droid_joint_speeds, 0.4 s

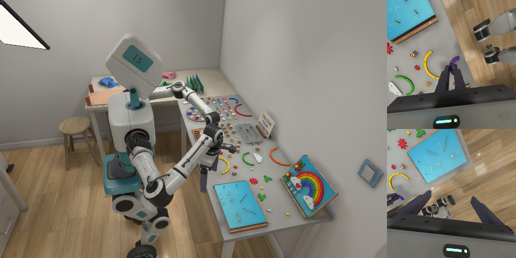R joints 143 83 -115 112 107 -114 72, 330 -420 233, 0 0 -100, -64 -77 0, 128. L joints 104 -14 -105 62 -70 81 -39, 448 -131 91, 0 -1 -100, -93 36 0, 13. Torso joints 301. Base. Camera 32 -1123 1064, 24 77 -59, 96 -28 2

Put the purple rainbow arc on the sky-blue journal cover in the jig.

[-0.01, -0.01, -0.01, -0.02, -0.01, 0.02, -0.01, 0.00, -0.01, -0.01, 0.00, -0.04, 0.00, 0.01, -0.02, 1.00, 0.000, 0.025, 0.000, -0.044]
